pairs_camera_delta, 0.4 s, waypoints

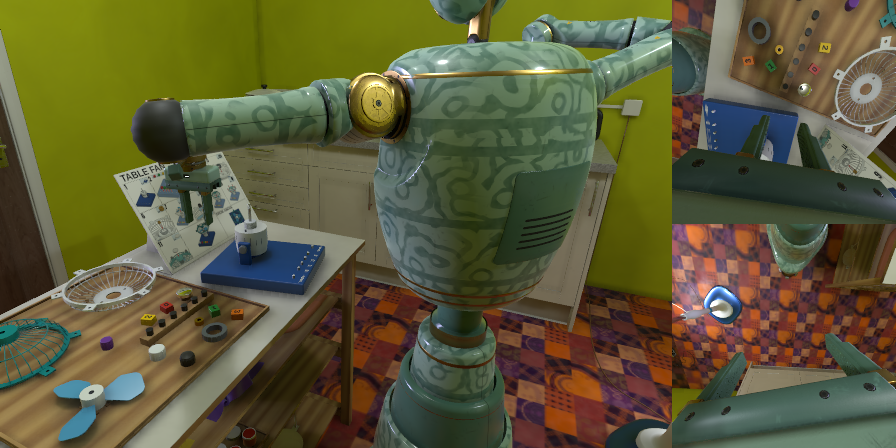R 528 -298 1170, -1 92 39, -99 -6 11, 110. L -313 -14 964, 1 92 39, -96 -10 25, 40. Base. Camera 573, 0 -92 -38

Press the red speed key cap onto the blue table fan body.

R: position x=+0 y=+0 z=+0 rotation rx=+0.0 ry=+0.0 rz=-0.1 | L: position x=-78 y=+147 z=+1 rotation rx=-0.1 ry=+20.1 rz=+9.0 | base forward=+0 left=+0 turn_left=+0.0
